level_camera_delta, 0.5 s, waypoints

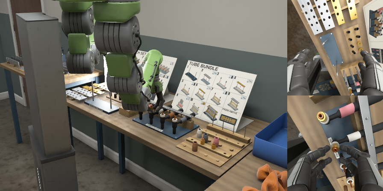R 44 577 1333, 0 100 0, 91 0 43, 23, tips 18 -20 147, 18 20 147, -18 17 146, -18 -17 146. L -257 460 1661, 0 100 0, 92 0 40, 126, tips 18 74 147, 18 -74 147, -18 -74 147, -18 74 147. Base. Camera 1529, 0 35 93, 100 0 0

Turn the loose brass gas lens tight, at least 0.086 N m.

R510501511500401500501t500500500i500500500m500502501r500498500 L500500500 B500500500
